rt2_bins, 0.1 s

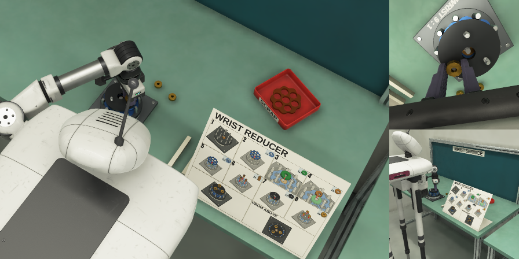R 541 191 102, 0 0 -100, 48 88 0, 24. Base. Camera -302 -385 1791, 44 18 -88, 50 -86 7

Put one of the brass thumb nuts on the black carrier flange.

0 128 128 128 128 128 85 254 128 128 128
